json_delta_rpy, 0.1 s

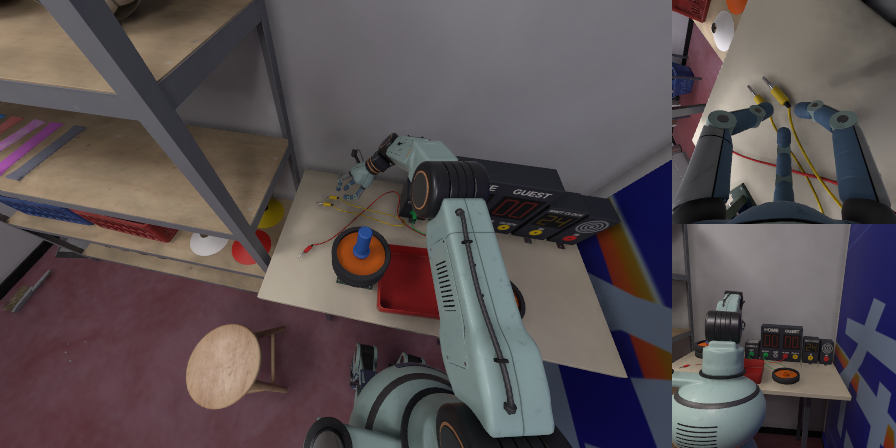R 598 305 823, -11 58 -80, 14 -79 -59, 29, tips 0 -23 147, 19 11 147, -20 11 147. Base. Camera 39 223 1506, 51 10 -86, 20 -98 0

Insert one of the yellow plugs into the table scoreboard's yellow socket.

{"arm": {"position": {"x": -2.7, "y": 9.2, "z": -5.8}, "rotation": {"roll": 0.0, "pitch": 0.0, "yaw": 1.2}, "grip": 0.11}}
